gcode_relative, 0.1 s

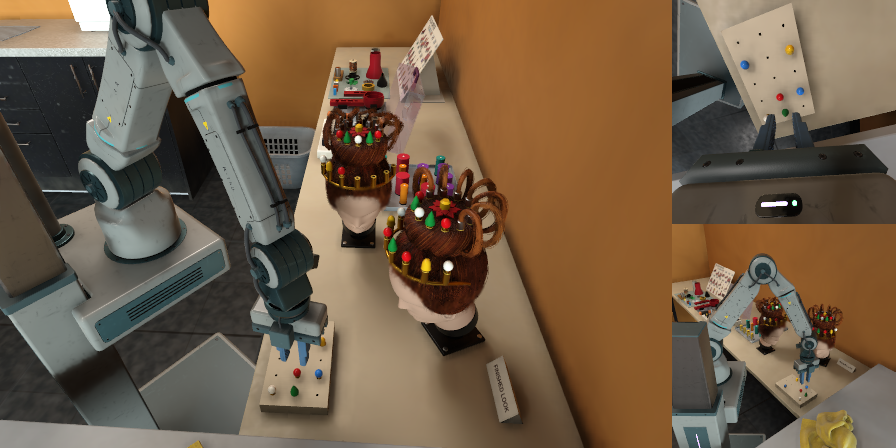R 92 -417 54, 0 1 -100, 46 -89 -1, 24. Base. Camera -176 -779 674, 57 55 -61, 68 -74 -2

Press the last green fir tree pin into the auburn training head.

G91 G1 X-4.3 Y-2.0 Z-10.6
